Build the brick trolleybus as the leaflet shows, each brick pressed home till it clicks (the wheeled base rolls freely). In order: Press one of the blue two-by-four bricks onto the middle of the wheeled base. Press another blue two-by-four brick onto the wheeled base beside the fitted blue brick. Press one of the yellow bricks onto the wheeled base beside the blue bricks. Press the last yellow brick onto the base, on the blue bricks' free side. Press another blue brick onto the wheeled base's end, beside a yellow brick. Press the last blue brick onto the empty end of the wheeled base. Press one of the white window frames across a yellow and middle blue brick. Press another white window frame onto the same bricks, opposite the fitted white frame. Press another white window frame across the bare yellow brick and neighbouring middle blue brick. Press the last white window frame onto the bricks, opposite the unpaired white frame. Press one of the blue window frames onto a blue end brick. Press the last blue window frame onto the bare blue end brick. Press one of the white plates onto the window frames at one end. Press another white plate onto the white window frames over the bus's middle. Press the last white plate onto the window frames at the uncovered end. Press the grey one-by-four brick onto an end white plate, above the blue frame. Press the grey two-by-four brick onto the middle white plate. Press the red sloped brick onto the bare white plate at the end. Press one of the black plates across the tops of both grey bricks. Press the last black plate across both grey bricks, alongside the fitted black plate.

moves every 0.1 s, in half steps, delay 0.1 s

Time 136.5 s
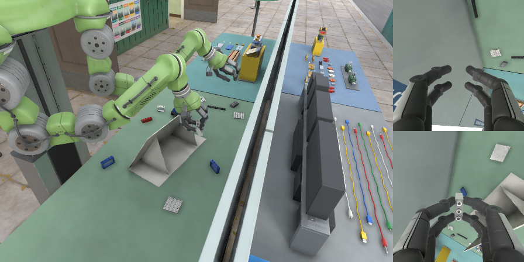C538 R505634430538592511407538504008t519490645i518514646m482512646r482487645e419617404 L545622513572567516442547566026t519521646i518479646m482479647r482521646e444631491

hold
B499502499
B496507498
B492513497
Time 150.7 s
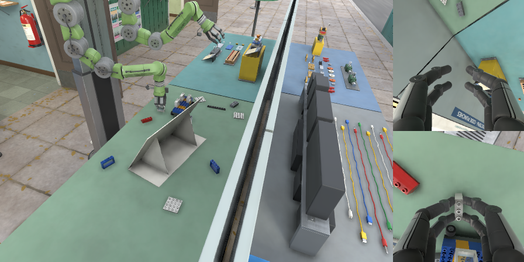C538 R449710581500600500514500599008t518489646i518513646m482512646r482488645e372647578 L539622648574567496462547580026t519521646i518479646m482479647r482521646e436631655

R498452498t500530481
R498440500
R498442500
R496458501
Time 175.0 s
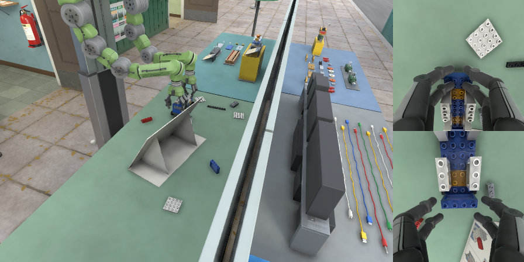C538 R475700564500600500594500466084t519451646i518551647m482541647r482459646e398643570 L493704612500600500594500465016t519516647i518484647m482485647r482515647e425651646

R498466498i500495500 L498472500
R495436495 L498442502500498500500
R483418473495502497500 L506414509500488500500m500501500r500499500
R467414443489502496500t500503500i500498500m500497500r500503500 L514408522502476500500t500503500i500497500m500500499r500499499
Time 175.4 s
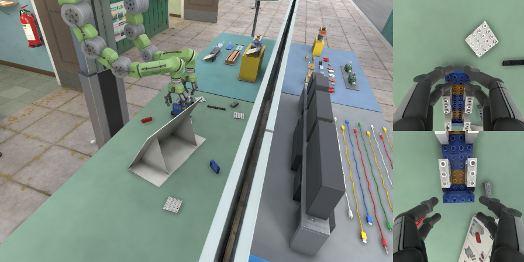C538 R475693563500600500594500466076t518454646i518547647m482545647r482455646e399641570 L493698612500600500594500466016t519516647i518484647m482481648r482520648e425649646

R452428417485502495500t500505500i500495500m500495500r500505500 L532428539502456500500t500509500i500492500m500495499r500505499
R445446401482502493500t500505500i500495500m500495500r500505500 L547458554500438500500t500513500i500487500m500489499r500511499
R444458395482502493500t500505500i500495500m500495500r500505500 L557478563500428500500t500516500i500483500m500484500r500516500
R443458393480504493500t500501500i500499500m500499500r500501500 L559486566500424500500t500517500i500482500m500482500r500518500
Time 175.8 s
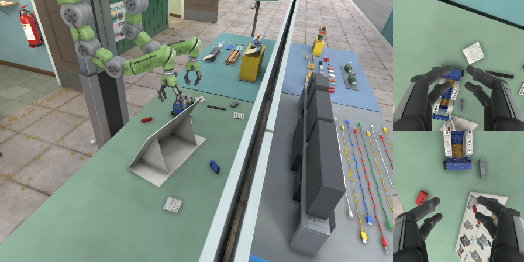C538 R467678547506599490593491465068t518458646i518543647m482541647r482459646e391641567 L500684620500600500600500496031t519524647i518477647m482477647r482523647e431642646

R443456393478504494500t500508499i500489499m500489499r500511499 L557490567500426500500t500517500i500481500m500482500r500518500
R441454393478502494500t500501500i500498500m500499500r500501500 L555488567502426500500t500515500i500484500m500484500r500516500
R439454393480502493500t500506499i500492499m500492499r500508499 L555486567502426498500
R439452393480504492500t500498500i500502500m500504500r500497500 L555486567502426498500
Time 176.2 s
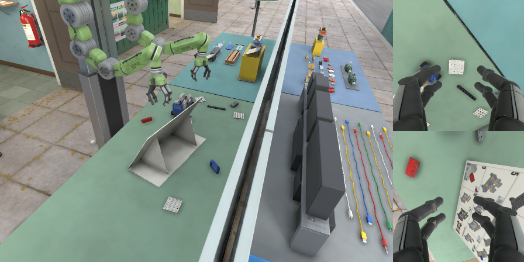C538 R455668524511597477592481465055t518464646i518536646m482534646r482465646e383642563 L513681634499600500586501550074t519545647i518455647m482456647r482544647e440637649

R440450395480504492500e472494483 L555488565502426498500e526488509
R440448395480502492500t500497501 L555488565500424498500e554482518
R440446397480502492500r500498501 L557488565500426500500e557474522
R440446397478504492500 L557486565500426500500
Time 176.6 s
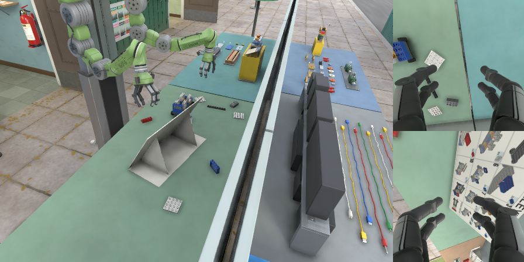C538 R443657501517592464589470467058t518463646i518537646m482537646r482463646e376641559 L526679648500600500546500589083t519549647i518451647m482451647r482549647e450632653

R440444397480504492500 L557486567502426498500
R440442397480502492500 L555488565502426498500
R438440400480502492500 L550488560502432498500
R437438402480504492500 L545488553502440498500
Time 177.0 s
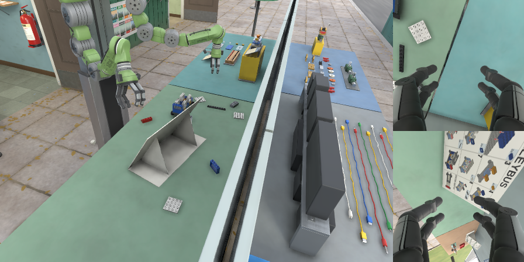C538 R431645479523584451587460470059t518462647i518537646m482538646r482462647e374641552 L539677663499600499491500600083t519549647i518451647m482451647r482549647e462624658

R437438404480504492500 L534490540502454498500
R440438406480502492500 L524492528500466498500
R443442411482502491500 L511496514500482498500
R447448423484502493500 L501496504
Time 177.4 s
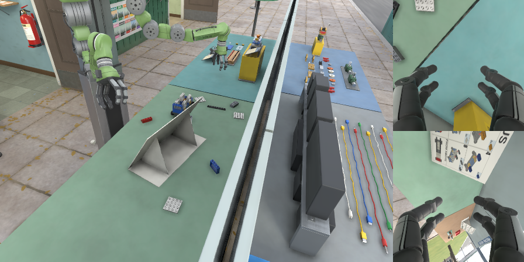C538 R418632458527575439583450475059t518462647i518537646m482538646r482462647e371638542 L547675672500600500456500590083t519549647i518451647m482451647r482549647e470618663

R458458441489502494500
R470468459491502496500
R482484479
R493494495498500498500
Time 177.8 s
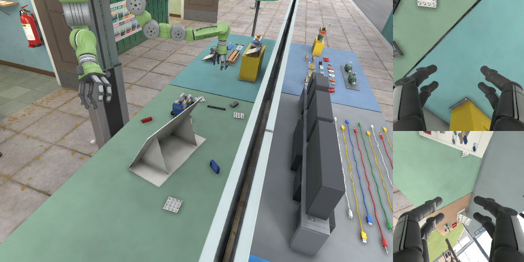C538 R409622444529568433580444479059t518462647i518537646m482538646r482462647e369635534 L547675673500600500454500589083t519549647i518451647m482451647r482549647e471617663

hold
hold
hold
hold
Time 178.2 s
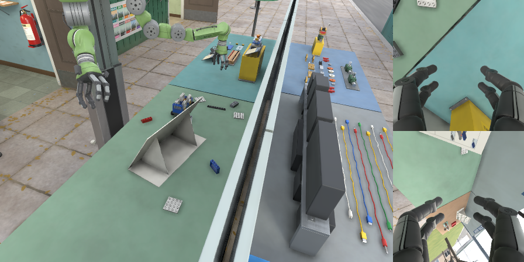C538 R409621443530567432580444480059t518462647i518537646m482538646r482462647e369635534 L547675673500600500454500589083t519549647i518451647m482451647r482549647e471618663

hold
L496498499
hold
L498498498
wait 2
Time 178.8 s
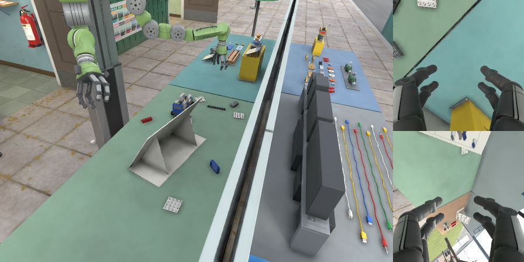C538 R409622443530567432580444480059t518462647i518537646m482538646r482462647e369635534 L547675672500600500454500589083t519549647i518451647m482451647r482549647e470618663

B501499500
B503496500
B505491500
B508486500
B511481500
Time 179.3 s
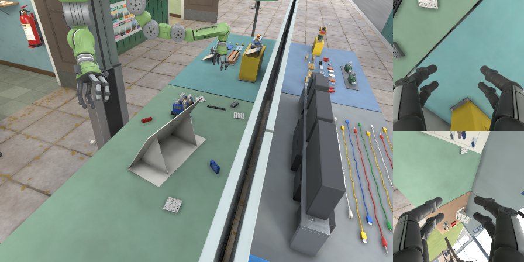C538 R409621442530567432580444480059t518462647i518537646m482538646r482462647e369635532 L547675671500600499454501589083t519549647i518451647m482451647r482549647e470618661

B514476500
B517471499
B520467499
B522464500
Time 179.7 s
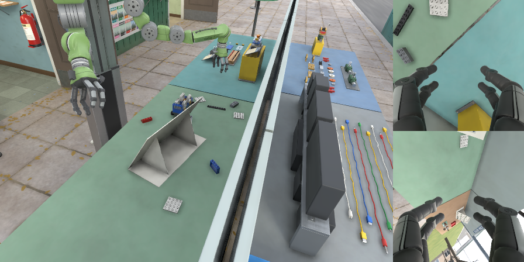C538 R408621430530567432580444479059t518462647i518537646m482538646r482462647e368635520 L546675659500600500454500589083t519549647i518451647m482451647r482549647e469618649

B524460500
B526456500
R496500499 B528452499
B530449499
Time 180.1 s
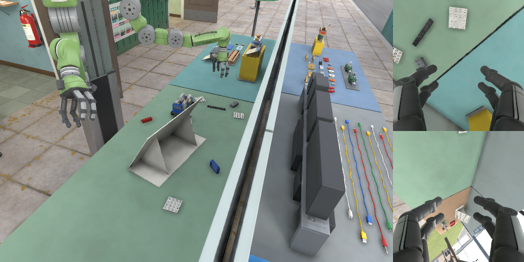C538 R406621407530567432580444480059t518462647i518537646m482538646r482462647e366635494 L545675636500600499454501589083t519549647i518451647m482451647r482549647e468618623

B532447499
B533444500
L498498500 B535442500
B536440500
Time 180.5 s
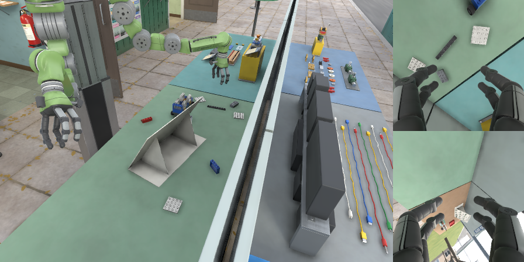C538 R403622379529567432580444479059t518462647i518537646m482538646r482462647e364635466 L543675608500600500455500589083t519549647i518451647m482451647r482549647e466618595

B537439499
B537437499
B538436499
B538436499
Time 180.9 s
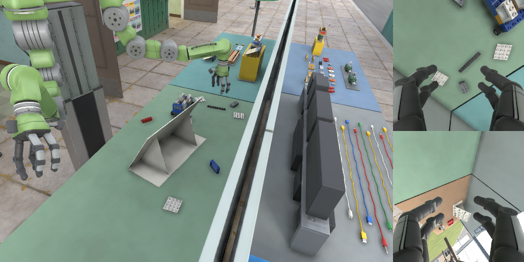C538 R401622348529567432580444479059t518462647i518537646m482538646r482462647e361635435 L541675576500600500455500589083t519549647i518451647m482451647r482549647e463618563

B538436499
B538436500
B538437500
B537438500
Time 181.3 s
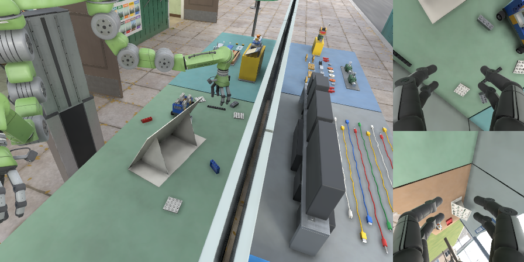C538 R398622319529567432580444479059t518462647i518537646m482538646r482462647e359635410 L538675547500600500455500589083t519549647i518451647m482451647r482549647e461618539

B535440499
B534441499
B534443499
B533446500
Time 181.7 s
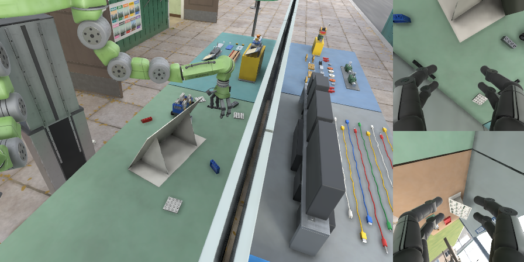C538 R395622285529567432580444479059t518462647i518537646m482538646r482462647e355635373 L535675513500600500455500589083t519549647i518451647m482451647r482549647e458618501

B531449500
B528452499
B526456499
B524459500
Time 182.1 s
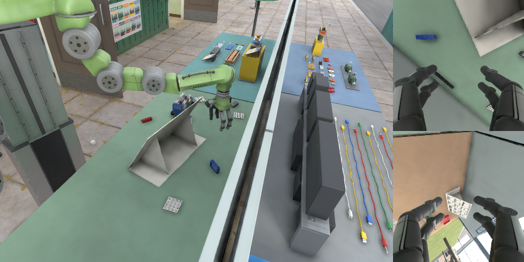C538 R393622262529567432580444479059t518462647i518537646m482538646r482462647e354635354 L534675490500600500455500589083t519549647i518451647m482451647r482549647e457618482

B522463500
B520467500
B517471499
B515475500
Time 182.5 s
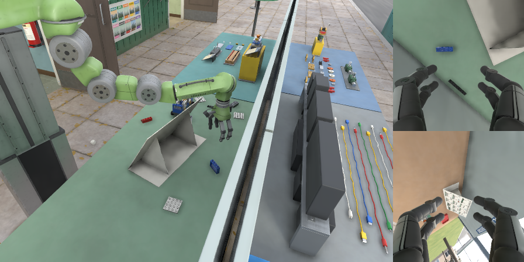C538 R391622243529567432580444479059t518462647i518537646m482538646r482462647e352635335 L532675471500600500455500589083t519549647i518451647m482451647r482549647e455618463

B512480500
B509485500
B506490500
B503495500
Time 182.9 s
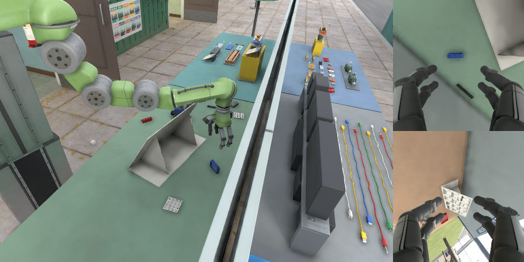C538 R390622232529567432580444478059t518462647i518537646m482538646r482462647e351635324 L531675460500600500455500589083t519549647i518451647m482451647r482549647e454618452

hold
hold
hold
hold
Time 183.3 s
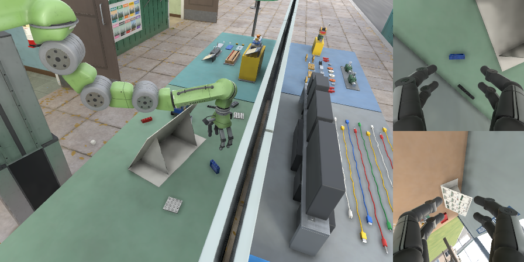C538 R390622231529567432580444479059t518462647i518537646m482538646r482462647e351636323 L531675459500600500455500589083t519549647i518451647m482451647r482549647e454618450

hold
hold
hold
hold
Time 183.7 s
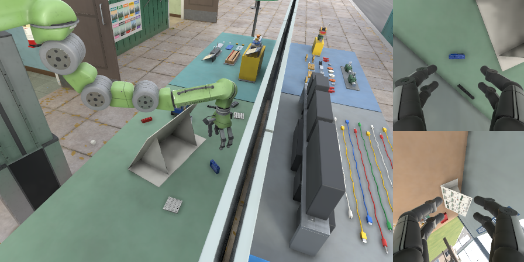C538 R390622231529567432580444479059t518462647i518537646m482538646r482462647e351635323 L531675459500600500455500589083t519549647i518451647m482451647r482549647e454618450

hold
L500530502
L505566503
L507598503
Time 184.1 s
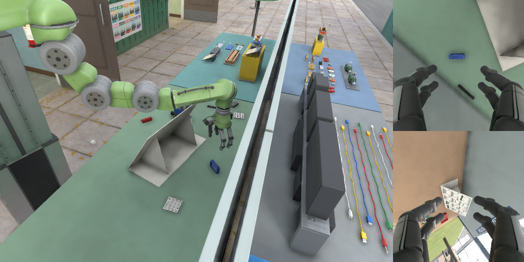C538 R390622231529567432580444479059t518462647i518537646m482538646r482462647e351635323 L532679459500600500455500589083t519549647i518451647m482451647r482549647e455620451

L509612504
L507594503
L503562504
L500530502
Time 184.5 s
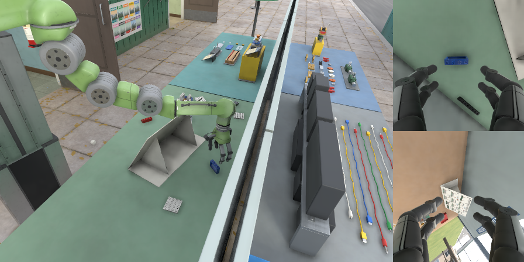C538 R390622231529567432580444479059t518462647i518537646m482538646r482462647e351635323 L534700460499600499455500589083t519550647i518451647m482451647r482549647e459622451

hold
hold
hold
L497512493502494500500t500498500i500501500m500501500r500499500
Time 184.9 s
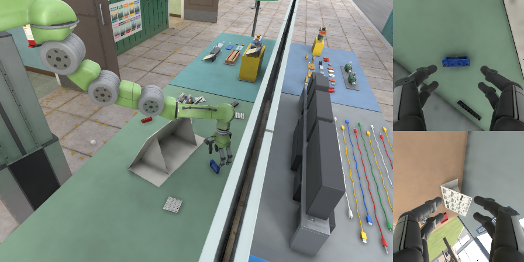C538 R390622231529567432580444479059t518462647i518537646m482538646r482462647e351635323 L534703460500600500455500589083t519550647i518451647m482451647r482549647e459623451

L496528489502490500500t500494500i500506500m500507500r500493500
L496536491500492500500t500497500i500501500m500502500r500498500
L495536497t500496500i500507500m500507500r500493500
L498526500t500486499i500520498m500520498r500480498
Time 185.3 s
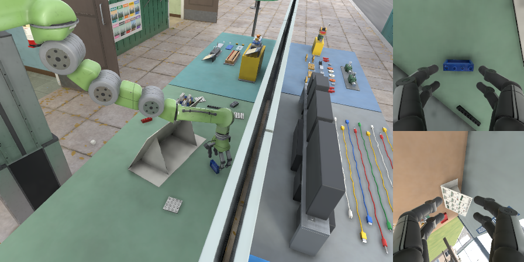C538 R390622231529567432580444479059t518462647i518537646m482538646r482462647e351635323 L534708458500600500451500587076t519545647i518454647m482454647r482546647e460623450

L496516501t500501500i500503500m500503500r500497500
L498504500i500494500m500494500r500507500
Lt500507500i500490500
Li500494500m500493500
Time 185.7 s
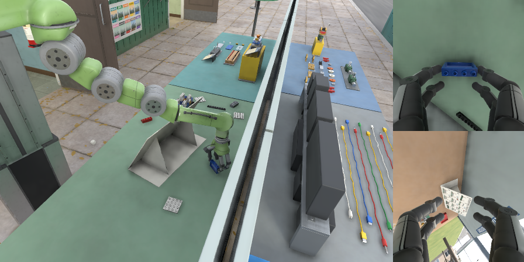C538 R390622231529567432580444479059t518462647i518537646m482538646r482462647e351635323 L534712458500600500451500587068t519544647i518459647m482461647r482539647e462622451

Lt500497500i500504500m500504500r500496500
Lt500491500i500511500m500511500r500489500
Lt500489500i500512500m500512500r500488500
Lt500488500i500512500m500512500r500488500
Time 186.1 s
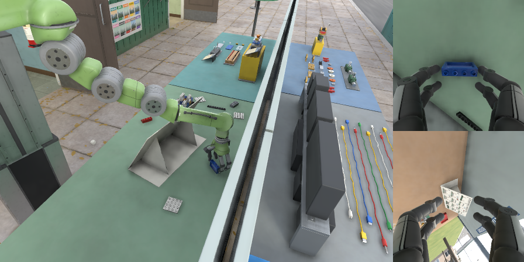C538 R390622231529567432580444479059t518462647i518537646m482538646r482462647e351635323 L534712458500600500451500587068t519542647i518459647m482460647r482541647e462622451

Lt500501500i500500499m500512500r500488500
Lt500494498i500509498m500508498r500492498
Lt500480495i500530492m500524492r500476492
Lt500466489i500546483m500537482r500463482
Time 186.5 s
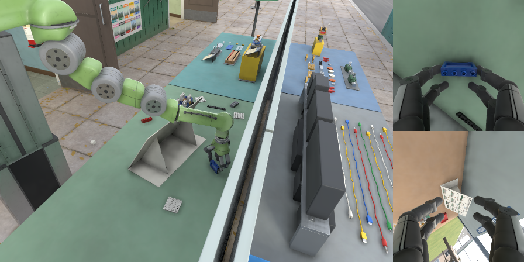C538 R390622231529567432580444479059t518462647i518537646m482538646r482462647e351635323 L534712458500600500451500587060t519539647i518462646m482474646r482527646e462622451

Lt500463487i500551477m500536480r500464480
L496490501t500459485i500554475m500524486r500476487
L496480501m500520489r500480489
L496460499
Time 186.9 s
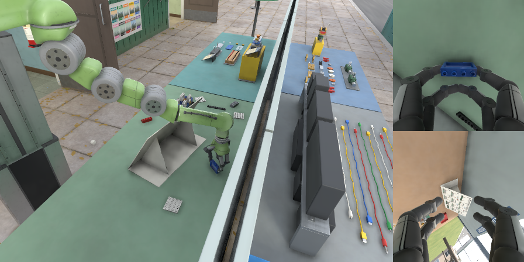C538 R390622231529567432580444479059t518462647i518537646m482538646r482462647e351635323 L534711458500600500451500587056t519536646i518464646m482495638r482505638e461622451

L496442499t499460485m500521488r500479488
L496440499
L496448501
L498468500
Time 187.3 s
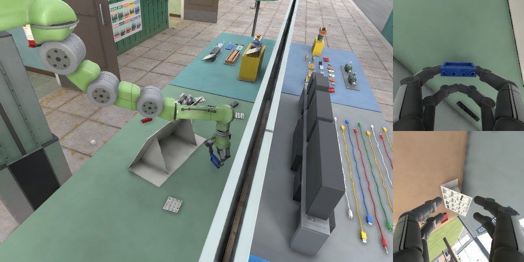C538 R390622231529567432580444479059t518462647i518537646m482538646r482462647e351635323 L533700458501600500451500587056t518536646i518464646m482495639r482505639e457623450

hold
L498498500
hold
L496494501
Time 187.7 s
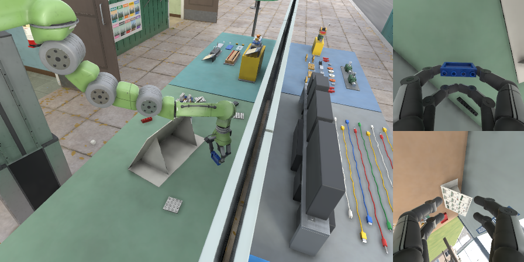C538 R390622231529567432580444479059t518462647i518537646m482538646r482462647e351635323 L534698458500600500451500587056t518536646i518464646m482495639r482505639e458622450

L496474501
L498448500
L498426500
L496410499
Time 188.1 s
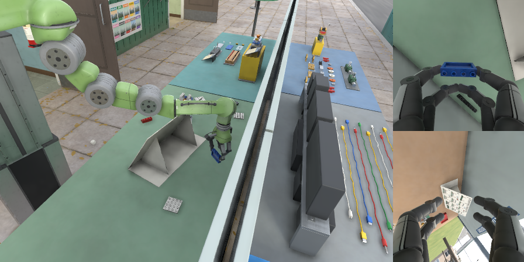C538 R390622231529567432580444479059t518462647i518537646m482538646r482462647e351635323 L534692458500600500451500587056t518536646i518464646m482495639r482505639e457621450

L498402498e504468499
L498406500500500502500e510468498
Re500500500 L498428500e510468500
L498450500
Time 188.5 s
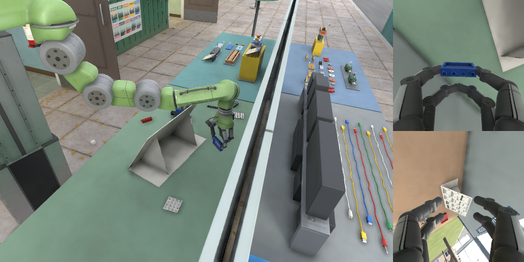C538 R390622231529567432580444479059t518462647i518537646m482538646r482462647e351635323 L534673458500600501451500587056t518536646i518464646m482495639r482505639e457615450

L498476500
L498490500
hold
hold
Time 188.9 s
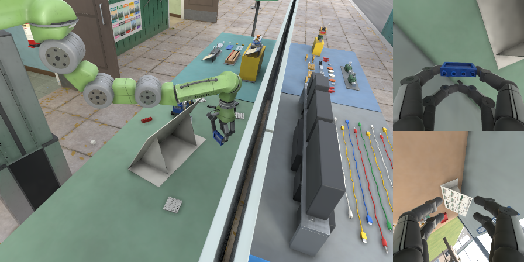C538 R390622231529567432580444479059t518462647i518537646m482538646r482462647e351635323 L534666458500600501451499587056t518536646i518464646m482495639r482505639e457612450

hold
B498504501
Li499554475m500521487 B496510503
Li499554475 B493517505
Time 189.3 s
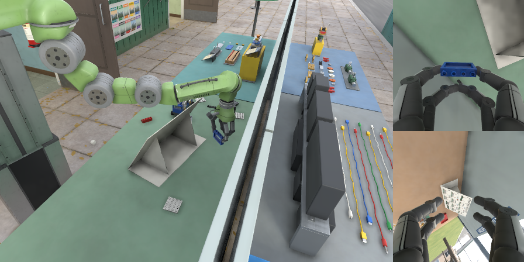C538 R390622232529567432580444479059t518462647i518537646m482538646r482462647e351635323 L534666459500600501451499587056t518536646i518464646m482495639r482505639e457612451

Li499554475 B489523508
Li499554475 B486530510
Li498554475 B483536511
Li498554475 B481542513
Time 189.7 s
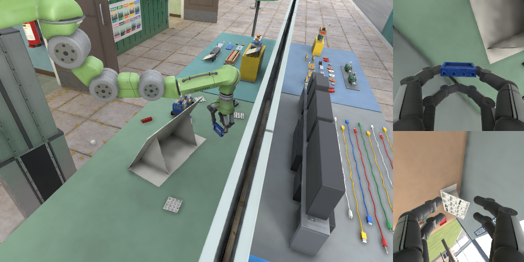C538 R397622245531567433580444481059t518462647i518537646m482538646r482462647e355635334 L535666476500600501448499586056t518536646i518464646m482495639r482505639e458612463

Li498554475 B478546515
L498500502i498554475 B477550516
Li498554475 B475554517
Li498554475 B473558519
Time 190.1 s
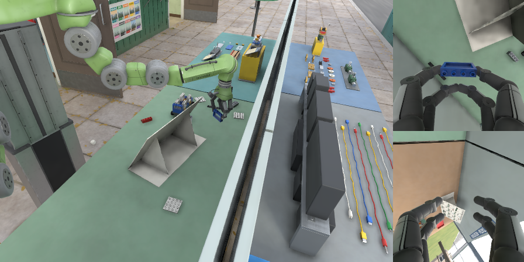C538 R409622270534567434581444484059t518462647i518537646m482538646r482462647e362635355 L536666507500600501445499583056t518536646i518464646m482495639r482505639e460612489

Li498554475 B471560519
Li498554475 B471561519
Li498554475 B471562520
Li498554475 B471562520
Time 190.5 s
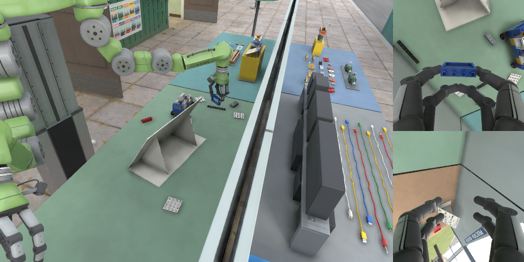C538 R424621307538567436582444490059t518462647i518537646m482538646r482462647e373635392 L535667552500600500439500579056t518536646i518464646m482495639r482505639e460612533

Li498554475 B471561520
Li498554475 B472559519
Li498554475 B474557518
Li498554475 B475554517
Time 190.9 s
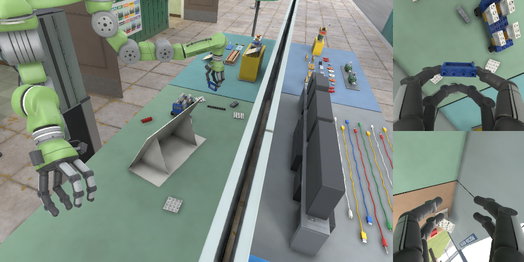C538 R435621340542567439583444495059t518462647i518537646m482538646r482462647e379635422 L532667591500600500435500576056t518536646i518464646m482495639r482505639e458612567

Li497554475 B476550516
Li497554475 B478546515
Lt501460485i497554475 B481541514
Li497554475 B484535512
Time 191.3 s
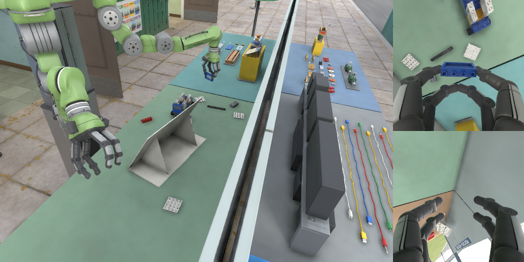C538 R442621366544567441583444498059t518462647i518537646m482538646r482462647e382635445 L527667621500600500431500573056t518536646i518464646m482495639r482505639e455612594

Li497554475 B487529509
Li497554475 B490523507
Li497554475 B493516505
Li497554475 B496509503
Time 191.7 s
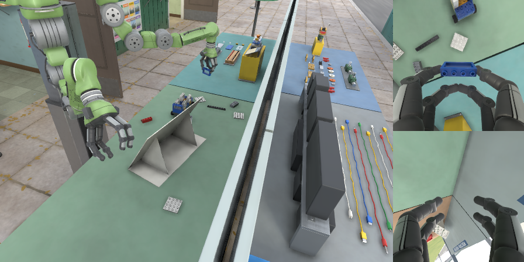C538 R445621379546567441583444500059t518462647i518537646m482538646r482462647e384635455 L525667635500600500430500571056t519536646i518464646m482495639r482505639e453612606

Li497554475
Lt499460485i497554475
Li497554475
Li497554475
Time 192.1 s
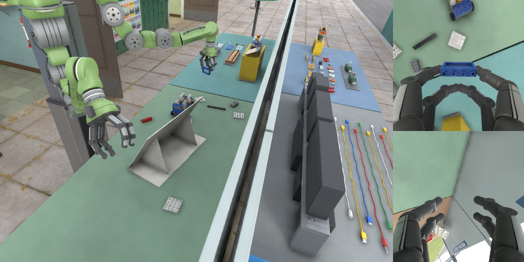C538 R446622380546567442583444500059t518462647i518537646m482538646r482462647e384635458 L524666637500600500430499571056t519536646i518464646m482495639r482505639e453612609

Li497554475
Li497554475
Li497554475
Li497554475
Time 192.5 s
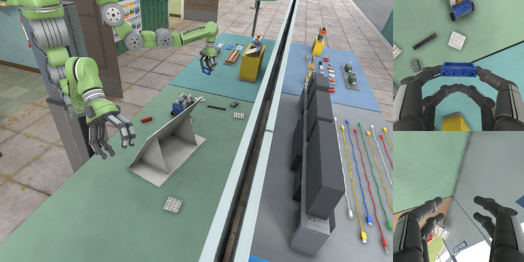C538 R446621380546567442583444500059t518462647i518537646m482538646r482462647e384635458 L524667637500600500429499571056t518536646i518464646m482495639r482505639e453612609

Li497554475
Li497554475
R500502508499496504500t500505500i500496501m500496501r500505500 L488502492500496500500i497554475
R505504536496488513500t500510500i500490501m500490501r500510500 L470510479500488500500i497554475
